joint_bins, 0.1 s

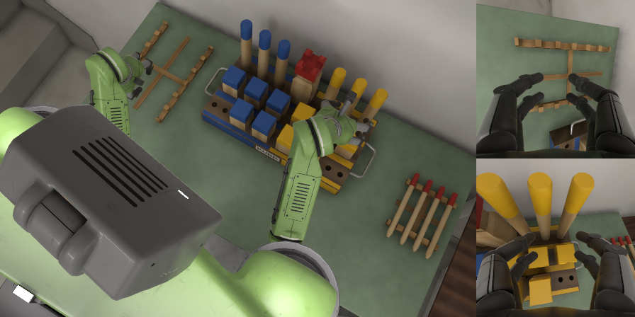R joints -14 -34 68 88 12 -101 137, 541 -165 205, 64 -17 -75, -14 -98 10, 64, tips 18 -40 146, 18 40 146, -18 40 146, -18 -40 146. L joints 32 -23 36 106 144 117 -72, 422 396 102, 37 17 -91, 93 -6 37, 38, tips 18 27 147, 18 -27 147, -18 -27 147, -18 27 146. Torso joints 718. Base. Camera 50 -157 1199, 26 17 -95, 50 -87 -2

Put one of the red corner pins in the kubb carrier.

146 138 133 111 147 115 117 130 128 128 128 128 128 128 128 128 128 128 128 128 128 128 128 128 128 128 128 76 128 128 128 128 128 128 128 128 128 128 128 128 128 128 128 128
